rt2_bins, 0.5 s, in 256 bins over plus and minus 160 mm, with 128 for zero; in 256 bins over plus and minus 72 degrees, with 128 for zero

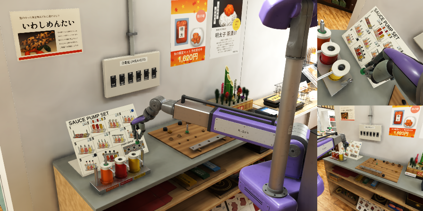R 617 487 182, 1 -1 -100, 75 66 0, 0, tips 15 41 121, 23 61 123, 6 49 121, -8 28 65, -17 31 56. Base. Camera -790 948 925, 86 -35 -36, -38 -92 0

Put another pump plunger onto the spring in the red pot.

0 83 200 128 128 128 142 255 128 128 128 128 128 128 128 128 128 128 128 128 128 128 128 128 128 128
